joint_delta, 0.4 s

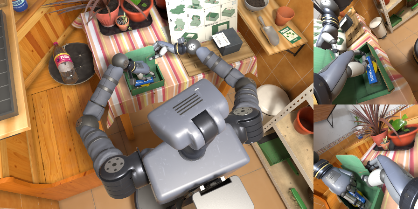R joints 43 38 -43 85 100 -41 20, 614 -84 893, -14 88 -46, 98 19 6, 1, tips 16 38 123, 23 56 125, 5 53 124, -12 50 121, -28 53 109. L joints 57 16 -55 81 71 -78 -39, 550 -14 819, 5 7 -100, -4 100 7, 0, tips 33 -78 95, 29 -110 121, 5 -41 64, -10 -37 59, -22 -38 55. Torso joints 617. Base. Camera -84 161 1880, 40 -16 -90, -38 -93 0

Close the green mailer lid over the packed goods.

R498497499495500499495499t495524489i498484493m500493496r500499499l500501500 L452629604618591500502500t500500500i500500500m500500500r500500500l500500501
